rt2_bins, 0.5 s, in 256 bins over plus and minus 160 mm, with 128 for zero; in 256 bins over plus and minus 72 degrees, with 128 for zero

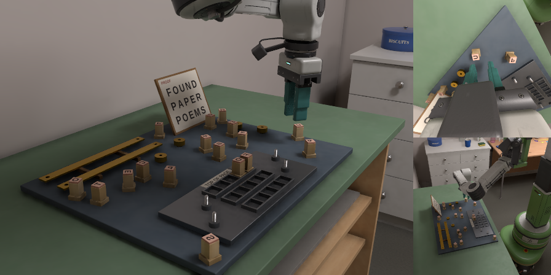R 595 -195 84, 0 0 -100, -73 68 0, 28. Base. Camera 335 718 385, 43 -83 -36, -89 -46 0

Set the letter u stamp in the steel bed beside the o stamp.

0 126 113 120 128 128 123 179 128 128 128
